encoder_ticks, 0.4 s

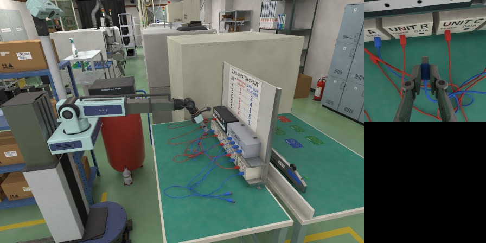R joints -1 86 125 125 -2 -56 4, 872 4 157, 50 -2 -87, -5 -100 0, 14. Torso joints 715. Base. Camera 505 -1264 861, 14 89 -44, 98 -18 -4
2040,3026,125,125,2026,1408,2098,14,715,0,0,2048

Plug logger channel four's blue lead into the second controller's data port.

2042,2955,155,155,2053,1484,2049,0,715,0,0,2048
